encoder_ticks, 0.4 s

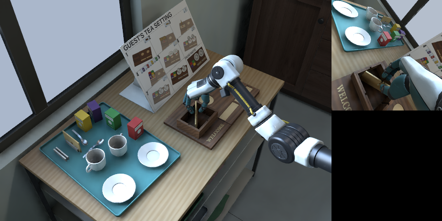R joints 76 7 52 28 -88 -38, 738 -231 88, -1 0 -100, 78 63 0, 16, tips 15 31 124, 23 62 125, 7 62 125, -10 40 66, -22 39 60. Torso joints 178. Base. Camera 177 518 1061, 48 -50 -72, -73 -68 -1
2916,2130,2642,2367,1043,1612,16,15,31,124,23,62,125,7,62,125,-10,40,66,-22,39,60,178,0,0,2048

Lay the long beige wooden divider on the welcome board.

2893,2129,2636,2369,1071,1601,17,15,31,124,24,63,125,7,62,125,-10,40,66,-21,39,60,178,0,0,2048
